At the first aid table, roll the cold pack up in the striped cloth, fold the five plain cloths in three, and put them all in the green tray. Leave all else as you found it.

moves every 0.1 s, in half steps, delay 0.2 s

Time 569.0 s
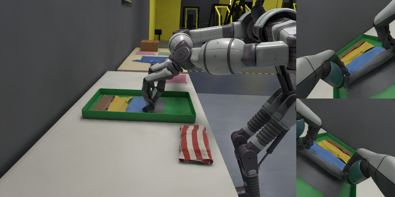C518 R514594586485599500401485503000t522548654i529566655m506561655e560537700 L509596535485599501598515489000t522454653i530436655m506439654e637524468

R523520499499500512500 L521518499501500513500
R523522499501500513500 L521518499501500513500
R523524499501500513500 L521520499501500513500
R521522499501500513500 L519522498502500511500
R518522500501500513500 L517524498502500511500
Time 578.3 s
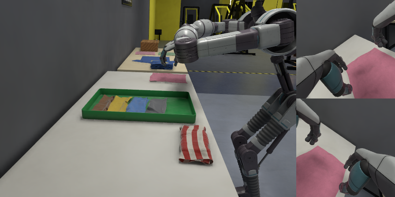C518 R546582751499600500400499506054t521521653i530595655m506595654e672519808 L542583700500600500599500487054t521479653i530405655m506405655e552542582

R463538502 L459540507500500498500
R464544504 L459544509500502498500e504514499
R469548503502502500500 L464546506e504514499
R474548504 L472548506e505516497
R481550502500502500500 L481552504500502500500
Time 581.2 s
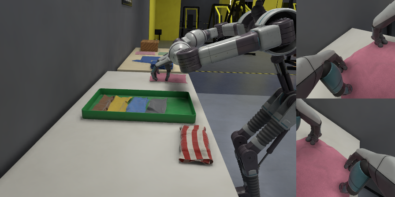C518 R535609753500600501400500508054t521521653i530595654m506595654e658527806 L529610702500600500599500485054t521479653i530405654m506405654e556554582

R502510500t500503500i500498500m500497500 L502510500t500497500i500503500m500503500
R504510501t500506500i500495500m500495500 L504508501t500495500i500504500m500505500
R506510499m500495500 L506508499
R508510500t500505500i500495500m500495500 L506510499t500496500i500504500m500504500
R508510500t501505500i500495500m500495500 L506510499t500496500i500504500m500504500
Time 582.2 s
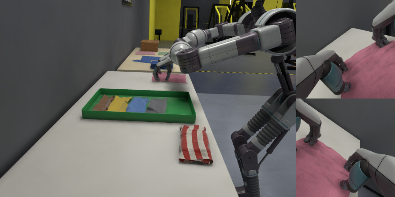C518 R537609753501600501400500508034t521531654i530585655m506584655e660526806 L531610702500600500599500485037t521471653i530412654m506414654e556555582

R508510500t500505500i500495500m500495500 L508510500t500497500i500504500m500504500
R508510502t500505500i500495500m500495500 L508508500t500497500i500504500m500504500
R508508502t501505500i500495500m500495500 L508508500m500504500
R508510502t501505500i500495500m500495500 L506508499t500497500i500503500m500504500
R508510502t500505500i500495500m500495500 L506508499i500503501m500504501
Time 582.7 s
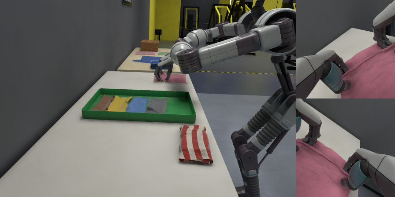C518 R539609753500600501400500508019t521538653i530578655m506577655e662526807 L533610702500600500599500485026t521466653i530417654m506420654e556556581

R508510500t500505500i500495500m500495500 L509510498t500498501i500503501m500504501
R508510502t500505500i500495500m500494500 Lt500497500i500504500m500505500
Rt500505500i500494500m500494500 L502510498t500496501i500506500m500505500
Rt500505500i500494500m500494500 Lt500495500i500506500m500505500
Rt500506500i500494500m500494500 Lt500495500i500505500m500505500
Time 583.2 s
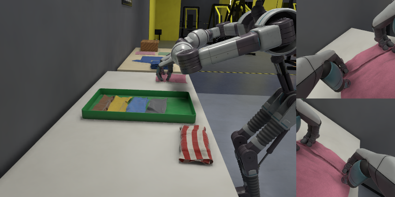C518 R541609752500600501400500508003t521546654i530570655m506568655e663525807 L535610702500600500599500485016t521462653i530423655m506428654e556556581

R500510502t500507499i500494499m500494499 Lt500493500i500506500m500505500
Rt500504499i500494499m500497499 Li500505500m500505500
R502510502t501512497i500493498m500495498 L498508500t500493500i500505500m500505500
Rt502519494i499489496m500493497 Lt500492499i500506500m500506500
Rt502524492i499486495m501492496 Lt500491499i500506500
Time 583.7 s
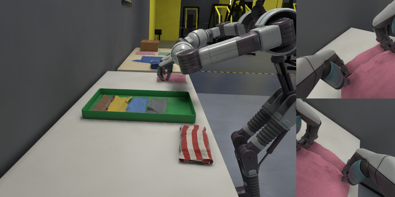C518 R541609752500600501400500508000t521546655i530565655m506564656e663525807 L535610702501600500599499485004t521457654i530431655m506434655e556556581

Ri499486494 Lt500491499i500507499
Rm501494497 L498510500t500491497m500503498
Lt501484494i499510496m500506497
Rt502523492 Lt502477492i499514494m501508496
Lt502476492
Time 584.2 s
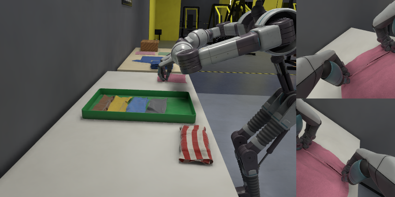C518 R541609752501600501400501508000t521548654i530565655m506562655e663525807 L535610702501600500599499485000t522454654i530436655m505438655e556556581

Li499514494
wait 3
R500506502 L498506500
R500500502 L498502500
R502494502 L500494500
R504488501 L500486498
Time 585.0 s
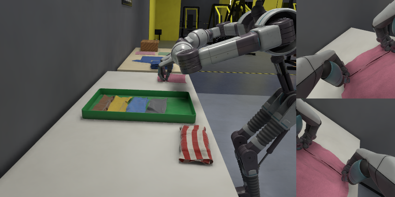C518 R541609753501600501400501508000t521549654i530565655m506561654e663525807 L535610702501600500599499485000t522453654i530435655m506439655e556556582

R504480499 L504480499
R504474499 L504476499
R506474499 L506474499
R506476501 L504474499
R504478501 L504478499
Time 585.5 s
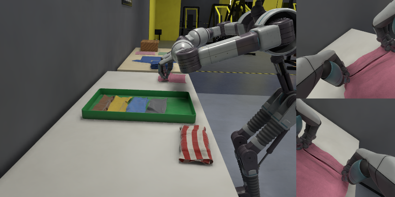C518 R542603753501600501400501508000t521549654i530565655m506561654e665524807 L536604702501600500599499485000t522452654i530435655m506440654e556554581

R504480499 L504482501e496486499
R502486498 L504486501e496486499
R502490500 L502490500
L502496498
L500498500
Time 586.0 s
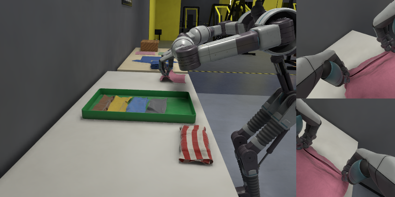C518 R543599752501600501400501508000t521549654i530565655m506561654e666523807 L536600702501600500599499485000t522452654i530435655m506440654e555551582

R500500500
hold
hold
R502488500 L502488498
R506474499 L506474499
R510456500 L511454498
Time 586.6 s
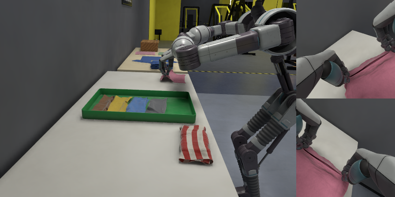C518 R543599752501600501400501508000t521549654i530565655m506561654e667522807 L537600702501600500599499485000t522452654i530435655m506440654e555551582

R513442499 L515440497e491472502
R515426497498500502500 L517426496500500502500e489462502
R517416496 L517416496e489456504
R518410494500500500500 L517410496500500500500e485430501
R516408491 L518408492e482406496
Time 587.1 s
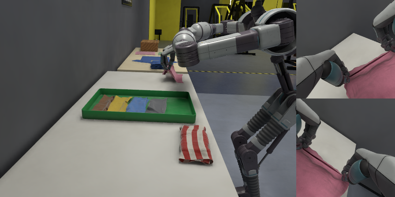C518 R546584752500600500400500509000t521549654i530565655m506561654e672519808 L540585701500600500599500485000t522452654i530435655m506440654e553543582

R515416489 L515414487e484392488
R513428480 L515426479e491404486
R507436463500498500500 L513436462500498500500e496404462
R503442441500496498500 L511444441e502420445
R500448420500496498500 L506448419500496498500e507448426
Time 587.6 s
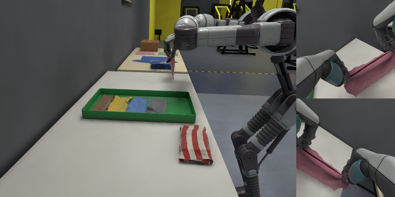C518 R550561747500600500400500508000t521549654i530565655m506561654e673517808 L544563696500600500599501486000t522452654i530435655m506440654e550519578

R497456407500496500500 L505456407e511474416
R497470405500496500500 L503470404498498498500e514488411
R498480409 L503482408498498500500e518494414
R501490414500498498500 L504490413e521498417
R501496414 L503496415e524502413
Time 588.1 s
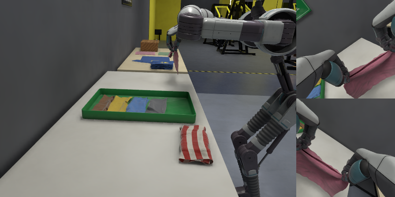C518 R549552727500600500400500505000t521549654i530565655m506561654e655517806 L546553676500600501599500488000t522452654i530435655m506440654e553511557

R501498414 L503498415e528502414
R501498414e418496473 L502498412e533504411
R502498412e415496468 L502498412e537502412
R502496410e410496463 L502496410
R502498410e409496459 L502498410
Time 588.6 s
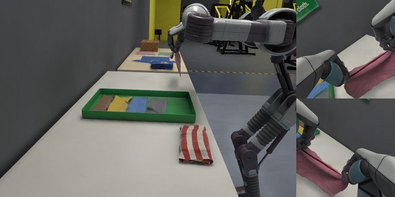C518 R550550702500600500400500504000t521549654i530565655m506561654e634516800 L546551652500600501599500488000t522452654i530435655m506440654e560512534

R500498410 L500498410
R500500410 L500500410
R501500408 L501500408
R503498408e410494436 L501498408
R503498408e413492433 L501498408
